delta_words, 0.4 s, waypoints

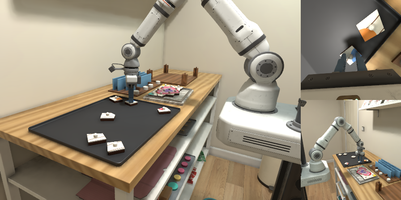R -83 289 885, 0 100 0, -15 0 99, 26. Base. Camera 1200, 1 31 95, 100 -4 0

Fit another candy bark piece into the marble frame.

R close 25 B500500500
